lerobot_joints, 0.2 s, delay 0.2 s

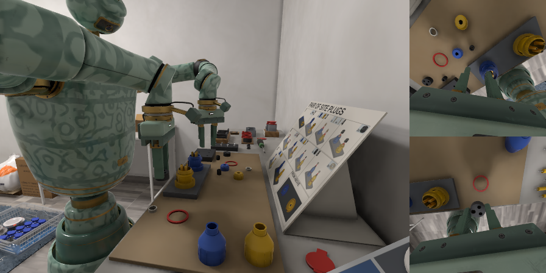R joints 106 51 -101 131 119 -100 103, 385 -190 121, 1 0 -100, 12 -99 0, 32. L joints 112 25 -107 108 123 -89 57, 448 74 121, 0 -1 -100, -78 -63 0, 34. Torso joints 270. Camera 572 -614 303, -19 96 -22, 98 19 -1
{"right_j1.pos": 106.3, "right_j2.pos": 50.9, "right_j3.pos": -100.8, "right_j4.pos": 130.8, "right_j5.pos": 119.2, "right_j6.pos": -99.8, "right_j7.pos": 103.5, "right_grip.pos": 29, "left_j1.pos": 111.9, "left_j2.pos": 24.8, "left_j3.pos": -106.8, "left_j4.pos": 108.4, "left_j5.pos": 122.5, "left_j6.pos": -89.4, "left_j7.pos": 56.6, "left_grip.pos": 31, "t1.pos": 269.7}

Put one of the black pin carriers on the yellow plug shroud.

{"right_j1.pos": 101.8, "right_j2.pos": 35.6, "right_j3.pos": -93.5, "right_j4.pos": 123.6, "right_j5.pos": 122.6, "right_j6.pos": -105.6, "right_j7.pos": 61.5, "right_grip.pos": 0, "left_j1.pos": 111.8, "left_j2.pos": 41.0, "left_j3.pos": -108.0, "left_j4.pos": 109.6, "left_j5.pos": 121.9, "left_j6.pos": -92.0, "left_j7.pos": 46.0, "left_grip.pos": 40, "t1.pos": 269.7}
